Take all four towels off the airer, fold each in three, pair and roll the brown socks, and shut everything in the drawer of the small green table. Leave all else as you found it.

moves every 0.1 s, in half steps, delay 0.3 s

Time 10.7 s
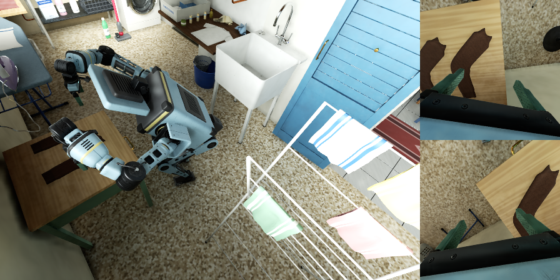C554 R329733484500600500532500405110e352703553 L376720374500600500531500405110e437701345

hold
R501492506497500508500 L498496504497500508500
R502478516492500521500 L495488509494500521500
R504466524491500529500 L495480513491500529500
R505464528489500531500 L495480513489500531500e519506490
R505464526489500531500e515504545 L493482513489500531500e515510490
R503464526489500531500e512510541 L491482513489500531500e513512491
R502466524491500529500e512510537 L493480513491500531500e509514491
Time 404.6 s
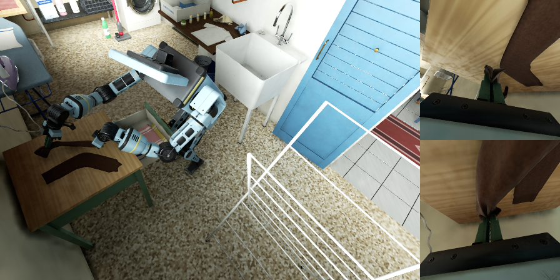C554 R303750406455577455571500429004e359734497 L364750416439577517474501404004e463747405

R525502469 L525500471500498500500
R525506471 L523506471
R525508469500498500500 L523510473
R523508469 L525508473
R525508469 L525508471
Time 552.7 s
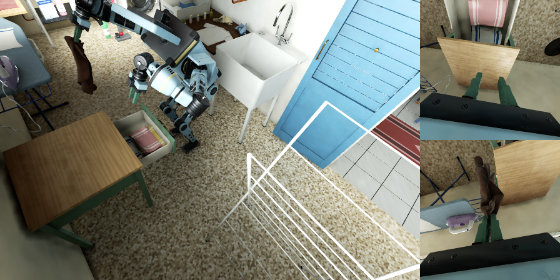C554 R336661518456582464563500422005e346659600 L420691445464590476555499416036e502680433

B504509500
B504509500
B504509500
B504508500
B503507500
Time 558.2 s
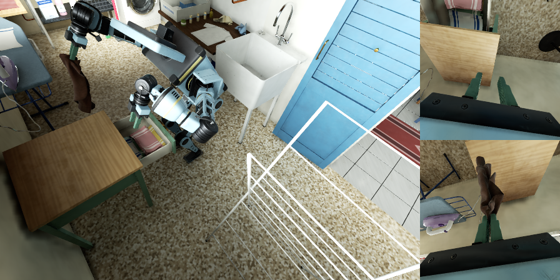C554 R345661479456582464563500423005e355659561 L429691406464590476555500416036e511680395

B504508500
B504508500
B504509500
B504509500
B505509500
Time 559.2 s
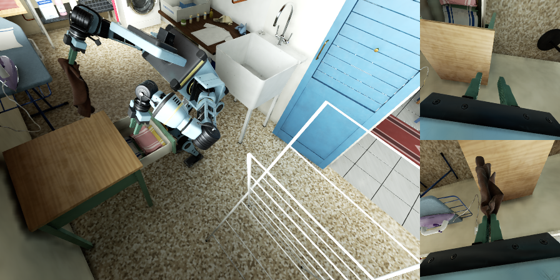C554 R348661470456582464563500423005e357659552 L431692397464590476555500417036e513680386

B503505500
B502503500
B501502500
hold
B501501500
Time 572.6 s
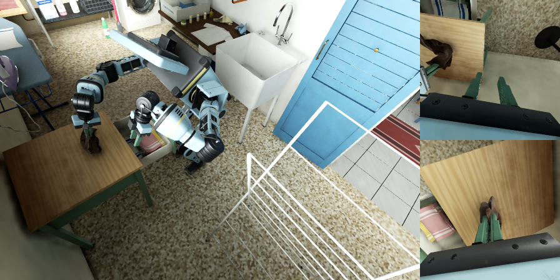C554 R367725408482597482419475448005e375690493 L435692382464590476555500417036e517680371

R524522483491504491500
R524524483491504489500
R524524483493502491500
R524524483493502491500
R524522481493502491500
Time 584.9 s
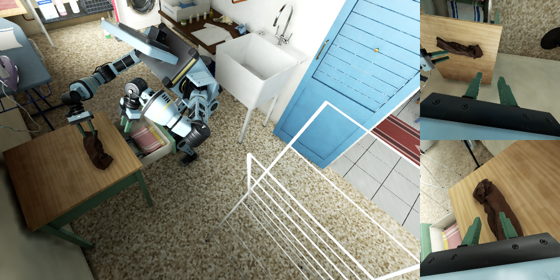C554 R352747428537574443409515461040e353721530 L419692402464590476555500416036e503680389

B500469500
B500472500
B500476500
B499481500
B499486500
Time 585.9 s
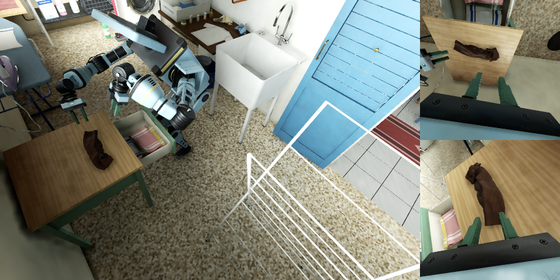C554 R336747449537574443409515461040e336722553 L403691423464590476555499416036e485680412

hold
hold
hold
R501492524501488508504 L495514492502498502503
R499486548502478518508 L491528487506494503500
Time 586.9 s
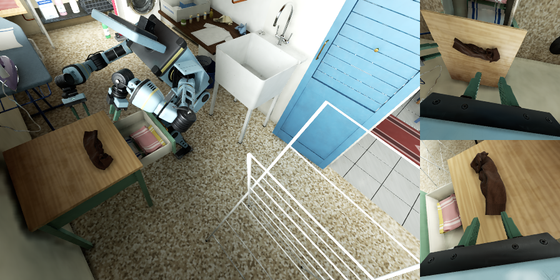C554 R336744459535579450415505448052e332720558 L401697420463590478558504419039e486683411

R496482559502474520504 L488532483507494505500
R496482559504474520500 L490534483507492505500
R498482557504474520505 L490534483507492505503
R498482557504472520500e486480536 L488534483507494505500
R498482557504472520504e486476538 L488532483507494505500
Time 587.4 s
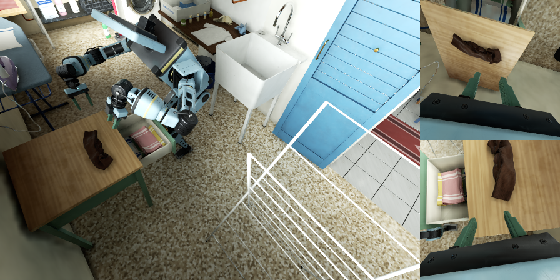C554 R335739474530587460431491429060e327717568 L398706415460590482562513423043e489688411

R496482557502474520500 L490532483507494505500
R496480557502474520504 L490534483507494505504
R496482557504474520500 L488534483507494505500
R496482557504474520504 L488534483507492505500
R496480557504472522500 L490534483507492505500
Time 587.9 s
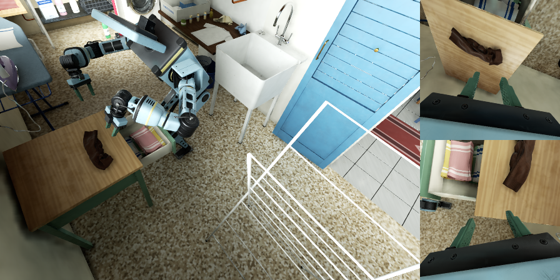C554 R335734490521593469453481414073e324712578 L395715411456589485566521428050e491692411

R496480557502472522504 L490532483507494505503
R496480557502474520500 L490532483507494505500e506506501
R496482557504474520504 L488532483505494506500
R496480557504474520500 L488532483505494506500
R496482555504474520504 L488534483507494505503
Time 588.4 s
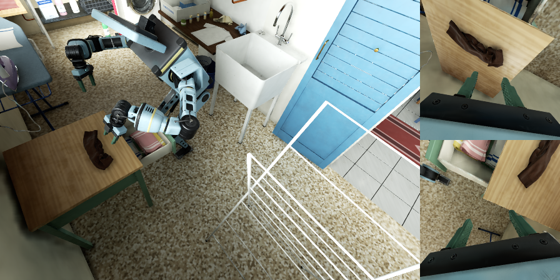C554 R334729505509596475481477405081e322708588 L392724406453588488569528434053e492697411

R496480555502474520500 L488532483507494505500
R496480555502474520504 L490532483507492505500
R496480557504474520500e503476550 L490534485507492505500
R496480555504474520505e506464554 L490532483507494505503
R496478555502474520500e510468557 L488534483506494503500
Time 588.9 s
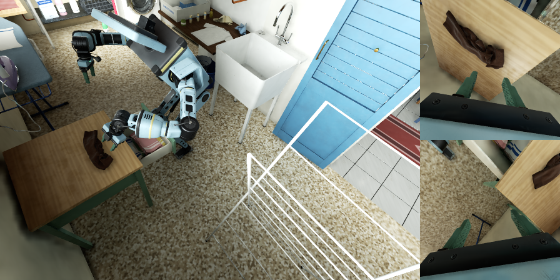C554 R333724521495597478509478403093e321703600 L388733401450586490572535440056e492700411

R496478555502472520504e514478555 L488532483507494505500
R494480555504472520500 L488532483507494505500
R496480555504474520504 L490532483507492505504
R496480555502474520500 L490534483507492505500
R496478555502474522504 L490534483507494505500
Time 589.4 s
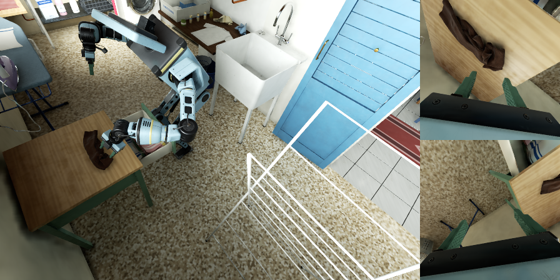C554 R331718536482596478537485408102e324696615 L385742397446584493573542447059e491704412

R496478555502474522500 L488532483507494505500
R495480549502476518500 L488530483505494506500
R497488530503486510500 L493520491
R499496510502496504500 L500506496
R500500500
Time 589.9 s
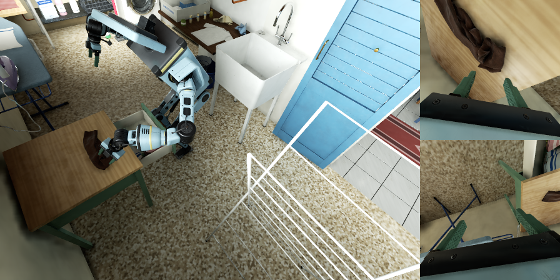C554 R330713550469591474560497420110e331693632 L382751392443582495574549455063e490708412

R500500500500500500500 L500500500502500500500
R500500500 Le500492498
L500500500
hold
L500502500
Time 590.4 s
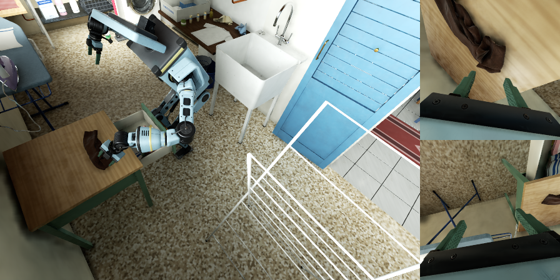C554 R330712553467591473563500423110e333692637 L382753392442581495574550456063e489710412

L498510502
L495522507
L495528509
L495528509
L493526507498500500500
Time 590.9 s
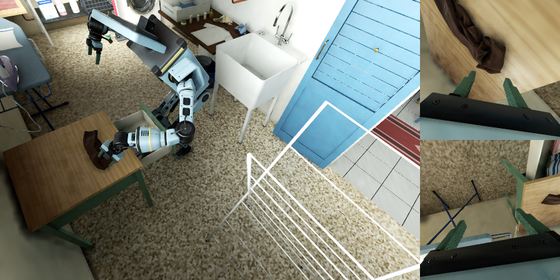C554 R330712553467591474563500423110e333692637 L381754392442581495574550456063e489709412

L495524507
L496516504
hold
L500500500
hold
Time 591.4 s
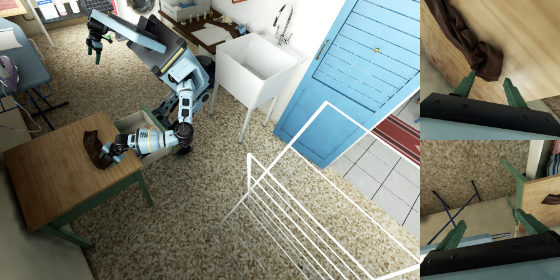C554 R330712553467591474563500423110e333692637 L380761394442581495574550455063e487712413

hold
L500504500
L500506502
L500508502
L500508500
L498508500
L498508502
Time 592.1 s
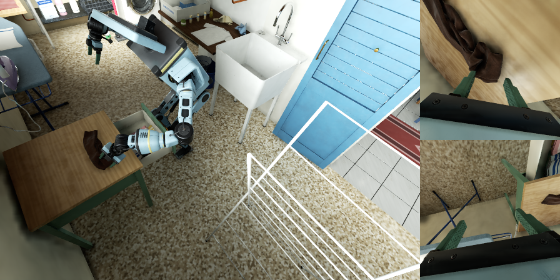C554 R330712553467591474563500423110e333692637 L380762394442581495574550455063e487712413

L500508502
L500508502500498500500
L500508500
L498508500
L500506500
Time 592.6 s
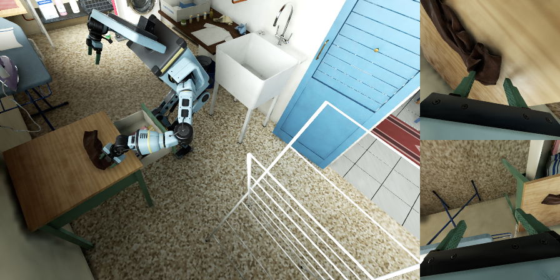C554 R330712553467591474563500423110e333692637 L380764394442581495574550455063e487713413

L500506502
hold
hold
L500500500
hold
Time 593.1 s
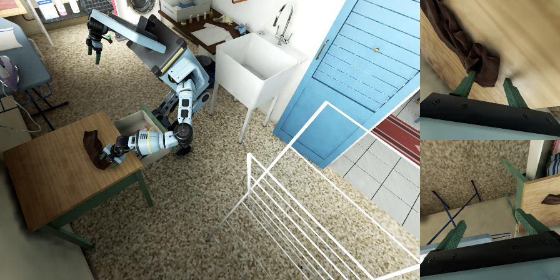C554 R330712553467591474563500423110e333692637 L380766394442581494575550456063e487714413

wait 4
L498500500500502500495
L496500502
L492502503500502500495
L492502501500500500495
L494502501
L496502500500500500495
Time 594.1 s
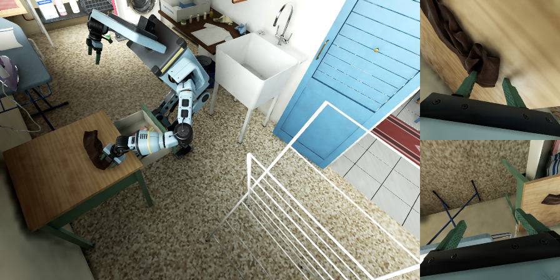C554 R330712553467591474563500423110e333692637 L379766395442581495574550455058e487714413

L496504502
L494504503500500500495
L494504501
L494504501500500500495
L494504503
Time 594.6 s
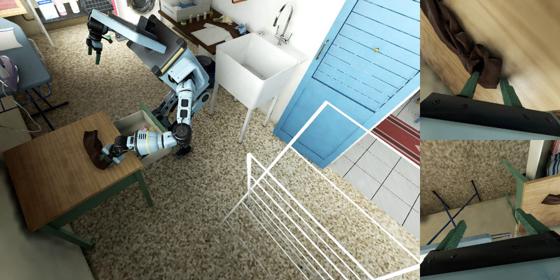C554 R330712553467591474563500423110e333692637 L378767395442581495574550455048e485715413

L494502503500500500495
L494502503
L494504503500500500495
L496504502
L496504500500500500495
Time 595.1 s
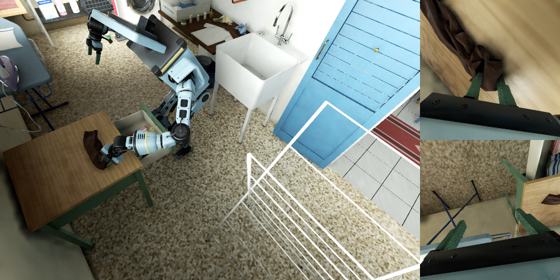C554 R330712553467591474563500423110e333692637 L376768395442581495574550455033e483715413

L494504501
L494504503500500500495
hold
L498502500500500500496
L500500500
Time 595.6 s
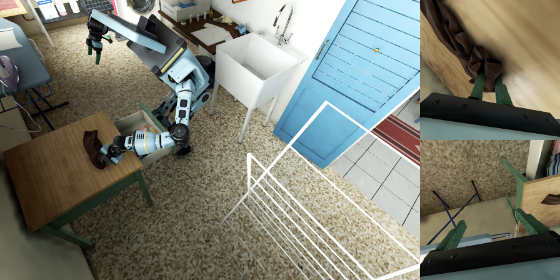C554 R330712553467591474563500423110e333692637 L375769396442581495574550455023e482716414

L500500500500500500495
hold
L500502500500500498497
hold
hold
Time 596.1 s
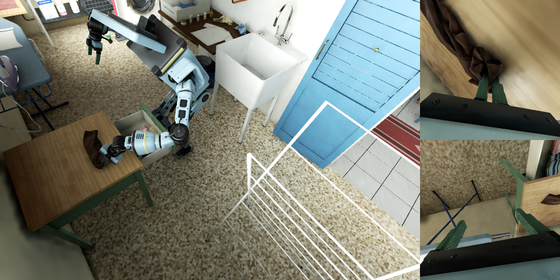C554 R330712553467591474563500423110e333692637 L374769396442581495574550455010e482716414

hold
L500500500500500500497
L500500500500500500504
hold
hold
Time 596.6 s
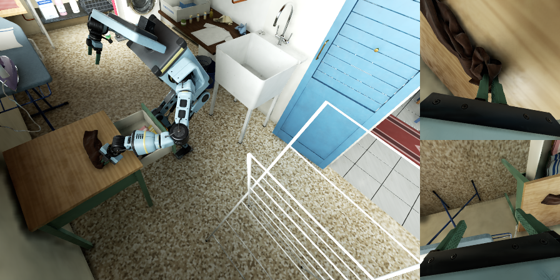C554 R330712553467591474563500423110e333692637 L374769396442582495574550455007e481716414

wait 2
L498490500497502492500
L494478505492506485500
L491472507490506481500
L491474509488506481500
L489474511488508479500
L487474513488508479500
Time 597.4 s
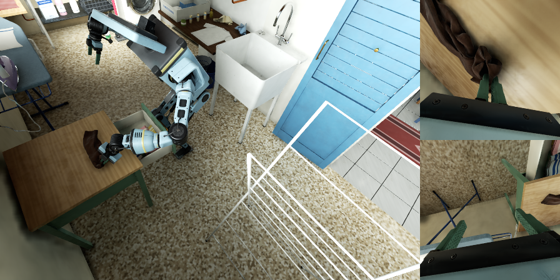C554 R330712553467591474563500423110e333692637 L374766397447584494576544452007e479715413

L485474514488508481500
L486476516488508481500
L484478518486508481500
L484480518486508481500
L484484518486508481500
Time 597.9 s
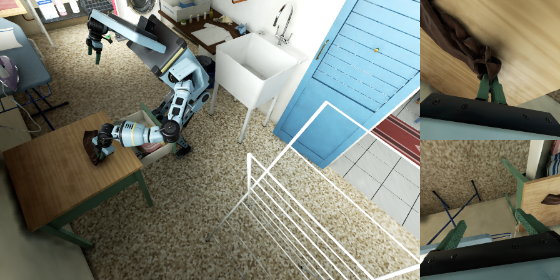C554 R330712553467591474563500423110e333692637 L371759400462592487579524443007e469710413

L482484518486506481500e453476511
L480488520486506481500
L482488520488508483500
L489494513493506491500
hold
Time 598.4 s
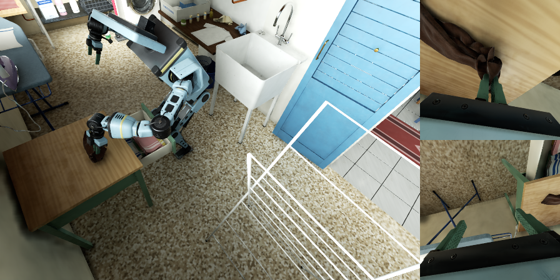C554 R330712553467591474563500423110e333692637 L367754404477594477577503436007e457705415

L500500500498500500500
hold
hold
L493502507495502494500
L487502513491506487500
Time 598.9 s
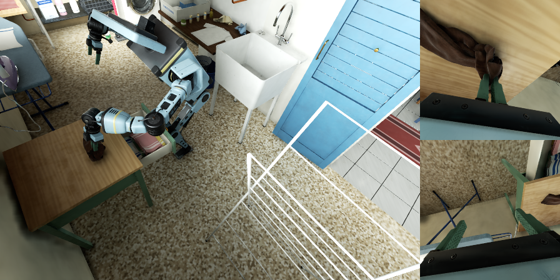C554 R330712553467591474563500423110e333692637 L364753407483594472574494433007e451702417

L484502516486508485500
L486502516486508485500
L488504515486508485500
L486504516487508487500
L486504516484508486500
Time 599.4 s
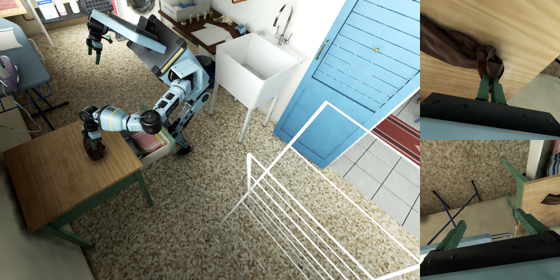C554 R330712553467591474563500423110e333692637 L362753409488593466571484432007e445702420

L486504516484506486500
L486506516484506486500
L488506515484506484500
L486506518484506484500
L486506518486506485500
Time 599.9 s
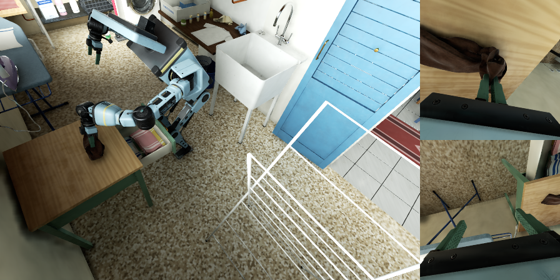C554 R330712553467591474563500423110e333692637 L358754414498589455563466430007e435701426

L489508513487504487500
L493508509487504489500e472496525
L493508509487504489500
L491506511489504491500
L491508511489504491500
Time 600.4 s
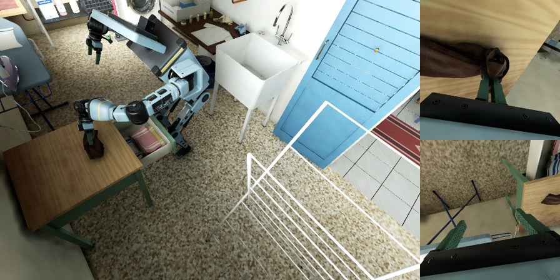C554 R330712553467591474563500423110e333692637 L355756418507582443554449433007e426701434

L493508509487502491500
L497512506489500491500
L498514502491502493504
L500514500493502495500
L500512500493500495500
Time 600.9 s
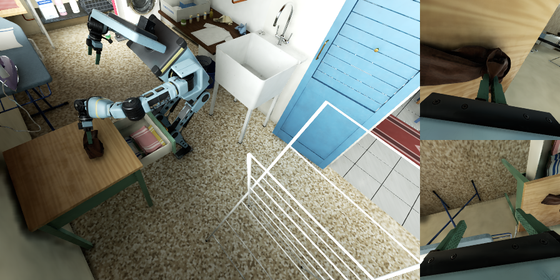C554 R330712553467591474563500423110e333692637 L353758420512574433547437438007e420702440

L500508500
hold
hold
hold
hold
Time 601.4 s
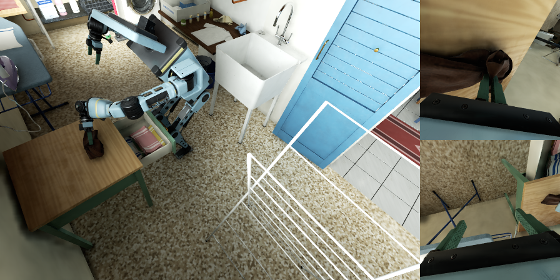C554 R330712553467591474563500423110e333692637 L352761421515569429543431442007e417705444

L500504500
L500508500
L500508500498500500500
L502508500498500500510
L502504498500500500503
L502500498500500500511
L502496498
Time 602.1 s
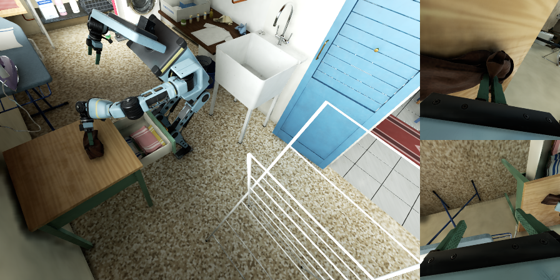C554 R330712553467591474563500423110e333692637 L352762420515568429543431443007e417705444

L502496498500500500519
L502496496
L502496498
L499492506
L497486514
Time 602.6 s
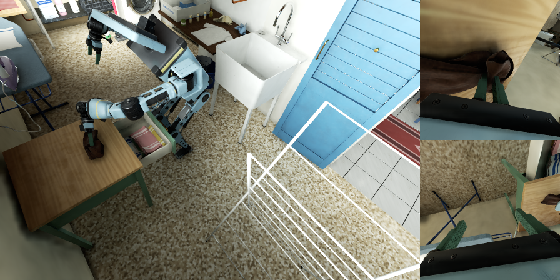C554 R330712553467591474563500423110e333692637 L353763420515568429544430443020e417705444

L496484519
L496484517
L495484515
L497482514500500500505
L495476515507500505500
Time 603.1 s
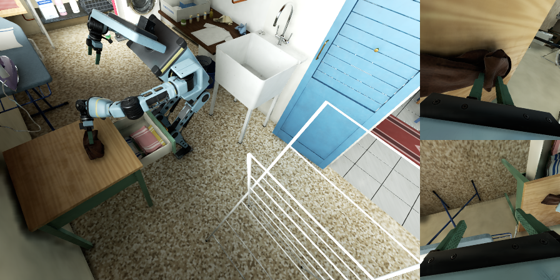C554 R330712553467591474563500423110e333692637 L353760422515568429544431443026e417704444

L493470513513500511507
L495468511517500512500
L495468511517500512505e514474478
L493466511518500514500
L493468511517500512500
